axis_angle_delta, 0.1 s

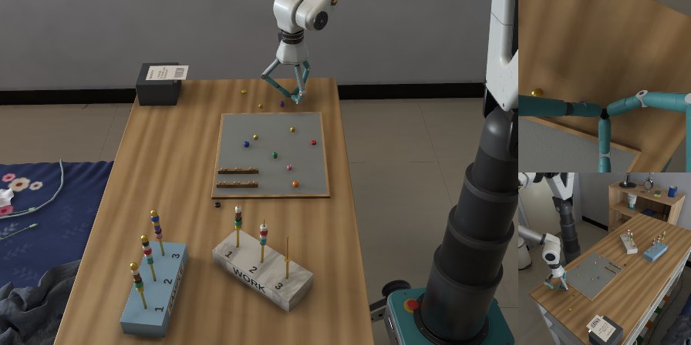R 367 -497 803, 0 0 -100, -97 26 0, 8, tips 0 -10 167, 9 5 167, -9 5 167. Base. Camera 552 836 1729, -5 -75 -66, -100 9 -4

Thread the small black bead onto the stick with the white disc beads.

position: 1.4 6.1 1.9; rotation: -0.08 0.86 0.50 0.2; gripper: 0.0; thumb: 0.0 0.2 -0.1; index: -0.3 -0.1 -0.2; middle: 0.3 -0.2 -0.2
base: 0.0 0.0 0.0
